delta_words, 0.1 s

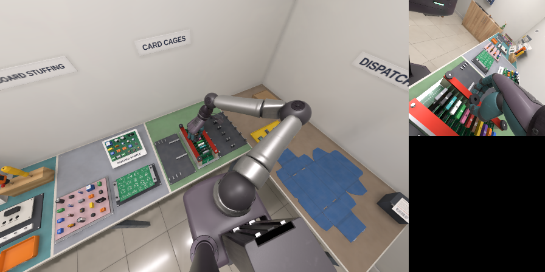R -44 668 429, 0 100 1, -79 0 -61, 21, tips 15 29 124, 25 66 125, 6 64 125, -10 42 56, -22 41 51. Base. Camera 824, 0 84 55, 100 0 0

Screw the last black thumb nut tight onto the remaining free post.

R right 79 down 2 near 35 tipnear 1 ccw 13 close 14t502516495i498491498m500494498r500500500l500500500 B500500500
